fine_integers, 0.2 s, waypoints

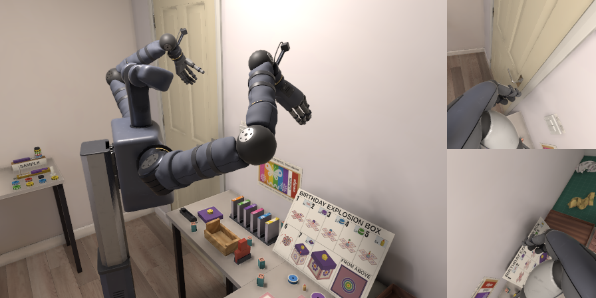R 540 -178 666, 41 61 -68, 54 -76 -36, 96, tips 15 -12 123, 21 106 124, 4 106 125, -13 107 122, -28 104 102. L 373 399 719, 74 -21 -64, 9 -91 39, 96, tips 15 12 123, 21 -106 124, 4 -106 125, -13 -107 122, -28 -104 102. Camera -42 -1082 919, 32 88 -35, 94 -35 -2
54010,-17773,66643,-23974,-5693,-7945,9600,1493,-1202,12307,2112,10563,12425,394,10631,12533,-1255,10666,12163,-2816,10434,10224,37275,39887,71869,25567,3447,11040,9600,1504,1196,12310,2112,-10563,12425,394,-10617,12530,-1257,-10692,12153,-2813,-10438,10221

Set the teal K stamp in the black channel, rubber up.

54022,-17768,66688,-23975,-5692,-7944,9600,1492,-1200,12307,2112,10562,12425,393,10631,12533,-1256,10666,12164,-2816,10434,10224,38326,39337,70521,24762,3740,10624,9600,1504,1195,12310,2112,-10563,12425,394,-10616,12531,-1257,-10692,12153,-2814,-10438,10221
